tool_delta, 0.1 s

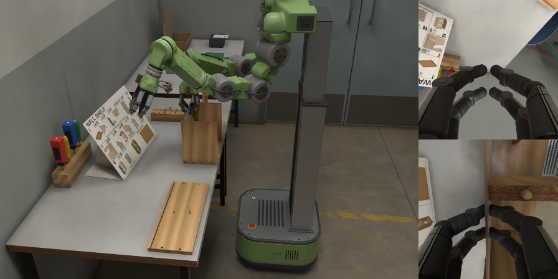R -113 888 1817, -6 100 2, 99 6 -10, 0, tips 18 -6 146, 18 6 145, -18 5 145, -18 -7 145. L -286 708 1447, -44 87 -23, 28 -11 -95, 4, tips 18 10 146, 18 -10 146, -18 -9 146, -18 9 147. Base. Camera 1087, -1 50 87, 100 2 0

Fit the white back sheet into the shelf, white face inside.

R498499500500500500500t500529482i500453448m500454454r500545462 B500500500
